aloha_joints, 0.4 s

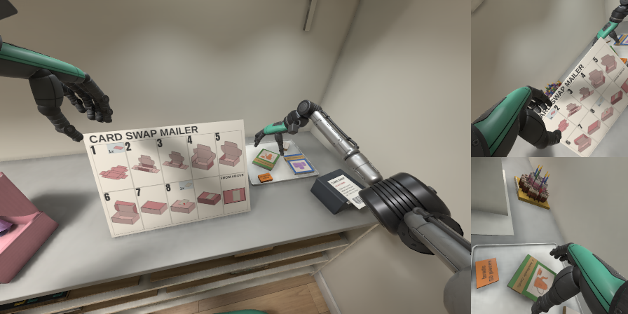R joints 66 28 -36 57 70 -73 -44, 665 -210 74, 1 0 -100, 60 80 0, 96, tips 15 -12 123, 21 105 124, 4 106 125, -13 107 122, -27 101 104. L joints 77 63 -30 123 78 -101 37, 442 235 335, 0 1 -100, -98 20 0, 51, tips 15 -14 124, 21 -80 125, 4 -81 125, -13 -81 122, -28 -83 109. Torso joints 231. Base. Head -6 33. Camera 150 -9 489, 75 -9 -66, -10 -99 1
[1.339, 1.101, -0.530, 2.155, 1.360, -1.769, 0.640, 0.54, 0.015, -0.014, 0.124, 0.021, -0.080, 0.125, 0.004, -0.081, 0.125, -0.013, -0.081, 0.122, -0.028, -0.083, 0.109, 1.145, 0.488, -0.628, 1.000, 1.225, -1.276, -0.763, 1.00, 0.015, -0.012, 0.123, 0.021, 0.105, 0.124, 0.004, 0.106, 0.125, -0.013, 0.107, 0.122, -0.027, 0.101, 0.104, 0.231, 0.000, 0.000, 0.000, -0.102, 0.579]

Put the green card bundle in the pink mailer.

[1.339, 1.101, -0.530, 2.154, 1.360, -1.769, 0.640, 0.54, 0.015, -0.014, 0.124, 0.021, -0.080, 0.125, 0.004, -0.081, 0.125, -0.013, -0.080, 0.122, -0.028, -0.083, 0.109, 1.094, 0.461, -0.629, 0.945, 1.230, -1.218, -0.846, 1.00, 0.015, -0.012, 0.123, 0.021, 0.106, 0.124, 0.004, 0.106, 0.125, -0.013, 0.106, 0.122, -0.028, 0.105, 0.102, 0.231, 0.000, 0.000, 0.000, -0.099, 0.579]
